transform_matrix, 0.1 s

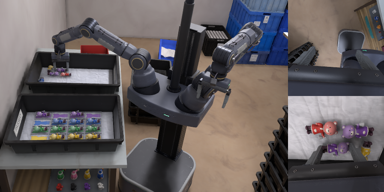R 107 -768 27, 0 1 -100, 66 -75 -1, 70. L 300 300 376, 0 0 -100, 0 -100 0, 110. Base. Camera 1458 532 1184, -73 -35 -59, -50 86 9
right matrix: 0.747 0.665 -0.003 0.107 0.665 -0.747 0.006 -0.768 0.001 -0.006 -1.000 0.027; gripper: 0.070
left matrix: 1.000 0.000 -0.002 0.300 0.000 -1.000 0.001 0.300 -0.002 -0.001 -1.000 0.376; gripper: 0.110
base: 0.000 0.000 0.000

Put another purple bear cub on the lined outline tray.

right matrix: 0.753 0.658 -0.002 0.107 0.658 -0.753 -0.001 -0.768 -0.002 0.000 -1.000 0.045; gripper: 0.062
left matrix: 1.000 0.000 -0.001 0.300 0.000 -1.000 0.000 0.300 -0.001 0.000 -1.000 0.376
